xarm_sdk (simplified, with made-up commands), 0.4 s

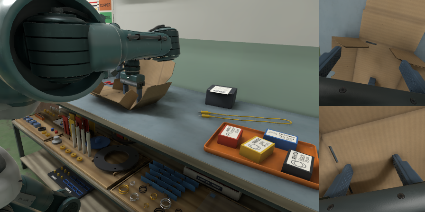R 486 74 15, 1 0 -100, 5 100 0, 75. L 482 239 101, -20 1 -98, 98 -5 -20, 110. Base. Camera -111 -560 307, 73 59 -34, 64 -77 4
right.set_servo_cartesian([485.8, 74.1, 14.8, 179.9, 0.3, 177.4])
right.set_gripper_position(581)
left.set_servo_cartesian([481.6, 239.5, 101.2, -168.3, 0.0, 87.0])
left.set_gripper_position(849)
base.move(0.0, 0.0, 0.0)

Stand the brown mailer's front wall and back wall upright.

right.set_servo_cartesian([485.5, 73.6, 0.9, 179.8, -0.1, 177.3])
right.set_gripper_position(582)
left.set_servo_cartesian([477.2, 240.8, 86.6, -170.2, 0.1, 87.0])
left.set_gripper_position(764)
base.move(0.1, 0.1, 0.0)
